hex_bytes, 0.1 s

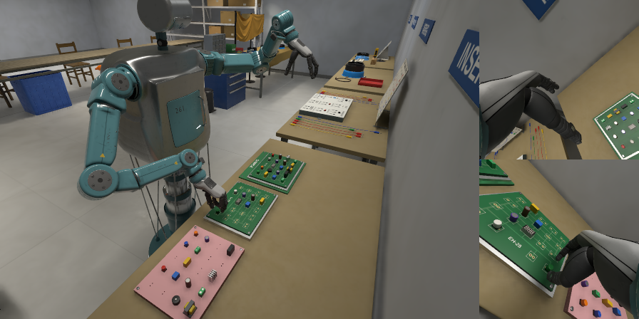R -79 644 678, 4 100 -1, 88 -4 -47, 17, tips 15 24 124, 15 70 125, 7 44 70. L 261 233 1069, 0 100 0, -88 0 48, 96, tips 15 12 123, 21 -106 124, 4 -106 125. Base. Camera 682, 1 53 85, 100 -1 0

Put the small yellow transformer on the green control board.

72E8587BA800800800D01800800800801810800800800800800800800800800800000800800800800800800800800800800800800
